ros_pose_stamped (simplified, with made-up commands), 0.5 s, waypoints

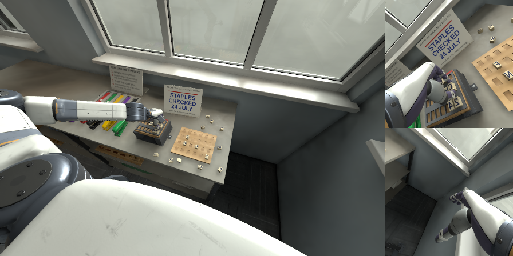R 347 -471 304, 0 0 -100, 100 0 0, 96, tips 15 -12 123, 21 106 124, 4 106 125, -13 107 122, -28 104 102. L 467 365 112, 0 0 -100, -100 -8 0, 9, tips 15 -30 124, 15 -63 126, 7 -44 66, -10 -41 59, -22 -41 53. Base. Head 22 53. Camera 119 28 676, 56 23 -80, 38 -93 0
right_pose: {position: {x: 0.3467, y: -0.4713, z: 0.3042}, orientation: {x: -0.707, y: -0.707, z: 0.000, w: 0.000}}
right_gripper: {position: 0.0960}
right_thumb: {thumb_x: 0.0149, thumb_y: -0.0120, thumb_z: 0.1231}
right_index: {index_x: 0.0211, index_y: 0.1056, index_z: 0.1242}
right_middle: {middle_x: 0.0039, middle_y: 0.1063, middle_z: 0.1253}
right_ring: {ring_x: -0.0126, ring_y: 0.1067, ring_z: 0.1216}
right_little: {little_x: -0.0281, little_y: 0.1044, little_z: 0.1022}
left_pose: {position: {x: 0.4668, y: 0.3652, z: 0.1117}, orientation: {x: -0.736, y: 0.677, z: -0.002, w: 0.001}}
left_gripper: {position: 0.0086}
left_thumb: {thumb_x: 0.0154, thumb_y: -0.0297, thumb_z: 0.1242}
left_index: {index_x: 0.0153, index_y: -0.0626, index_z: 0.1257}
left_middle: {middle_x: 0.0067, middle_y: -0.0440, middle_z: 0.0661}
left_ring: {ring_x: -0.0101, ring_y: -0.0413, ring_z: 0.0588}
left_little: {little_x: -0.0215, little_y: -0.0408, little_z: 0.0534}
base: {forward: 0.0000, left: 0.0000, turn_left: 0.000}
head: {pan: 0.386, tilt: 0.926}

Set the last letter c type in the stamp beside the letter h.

right_pose: {position: {x: 0.3463, y: -0.4713, z: 0.3044}, orientation: {x: -0.707, y: -0.707, z: 0.000, w: 0.001}}
left_pose: {position: {x: 0.4663, y: 0.3651, z: 0.1045}, orientation: {x: -0.732, y: 0.681, z: -0.002, w: -0.001}}
left_gripper: {position: 0.0000}
left_thumb: {thumb_x: 0.0167, thumb_y: -0.0357, thumb_z: 0.1224}
left_index: {index_x: 0.0161, index_y: -0.0567, index_z: 0.1242}
left_middle: {middle_x: 0.0066, middle_y: -0.0439, middle_z: 0.0659}
left_ring: {ring_x: -0.0097, ring_y: -0.0409, ring_z: 0.0592}
left_little: {little_x: -0.0211, little_y: -0.0403, little_z: 0.0541}
base: {forward: 0.0000, left: 0.0004, turn_left: 0.000}
head: {pan: 0.382, tilt: 0.926}
